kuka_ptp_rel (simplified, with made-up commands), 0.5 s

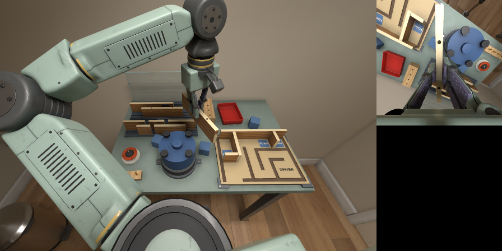R joints -44 109 63 118 59 103 82, 565 -130 222, 0 0 -100, -27 96 1, 11. Torso joints 615. Base. Head -14 49. Camera 232 -18 542, 64 -16 -75, -24 -97 0

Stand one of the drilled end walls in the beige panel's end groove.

PTP_REL {A1 10.47, A2 -2.34, A3 4.61, A4 8.50, A5 3.66, A6 -6.15, A7 4.52}
GRIP(0.5)
SET_torso({t1 1.5})
